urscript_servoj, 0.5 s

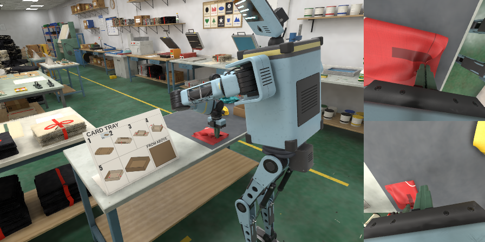R joints 73 21 -69 83 -107 91 57, 483 -70 927, -8 17 -98, -1 -99 -17, 0. L joints 81 27 -108 112 65 -72 1, 308 85 822, -5 -1 -100, -100 1 5, 2. Torso joints 505. Base. Camera -513 1046 1474, 71 -58 -40, -65 -76 -5
servoj([1.2793, 0.3654, -1.2044, 1.4532, -1.8758, 1.5840, 0.9961]) # right
rq_move(255) # right
servoj([1.4055, 0.4734, -1.8859, 1.9587, 1.1301, -1.2614, 0.0175]) # left
rq_move(251) # left
set_torso([0.505])
set_base([0.000, 0.000, 0.0000])

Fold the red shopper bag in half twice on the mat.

servoj([1.4361, 0.4854, -1.8622, 1.9993, 1.1629, -1.2932, 0.0260]) # left
rq_move(244) # left
set_base([0.000, 0.000, 0.0006])
